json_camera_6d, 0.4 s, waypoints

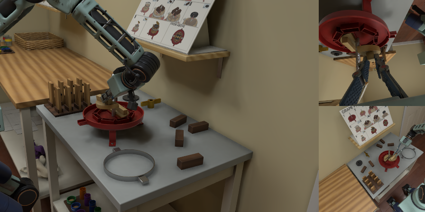R -181 -32 1098, -50 27 82, -76 31 -57, 17. Base. Camera 550, 5 -93 -37
{"arm": {"position": [-0.181, -0.032, 1.098], "rotation": [0.412, 0.910, -0.051, -0.759, 0.312, -0.571], "gripper": 0.017}, "base": [0.000, 0.000, 0.000]}

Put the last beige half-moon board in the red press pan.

{"arm": {"position": [-0.181, -0.008, 1.130], "rotation": [0.253, 0.966, -0.048, -0.813, 0.185, -0.552], "gripper": 0.000}, "base": [0.001, 0.001, 0.000]}
